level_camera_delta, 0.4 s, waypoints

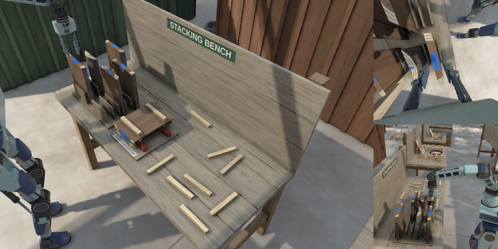R -624 831 1444, 1 100 0, -74 1 -68, 44. Base. Camera 1144, 1 69 72, 100 -1 0

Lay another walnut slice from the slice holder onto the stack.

R504558497 B500500500
